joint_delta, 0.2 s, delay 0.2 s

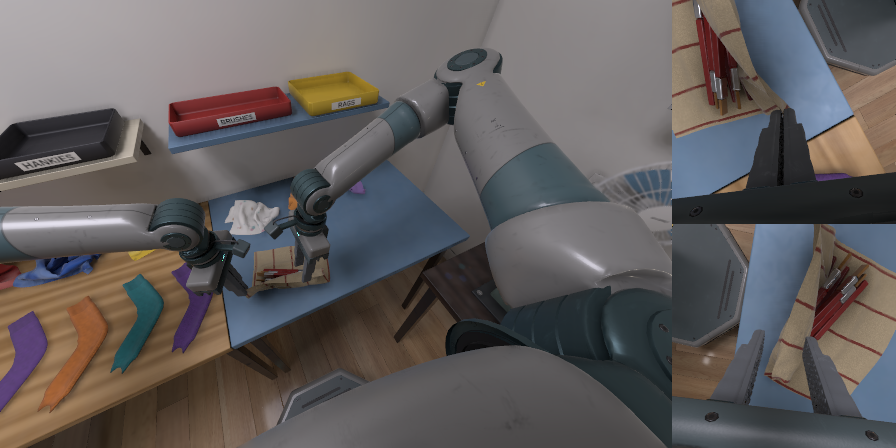R joints 101 29 -118 129 82 -55 3, 439 -64 111, -2 20 -98, 100 10 0, 43. L joints 92 33 -107 128 83 -72 -15, 446 97 107, -3 -8 -100, -94 34 0, 2. Torso joints 709. Base. Head -23 49. Camera 128 -30 651, 60 -25 -76, -38 -92 0

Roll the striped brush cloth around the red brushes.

R459489489484445506551487 L500500500500500500500498
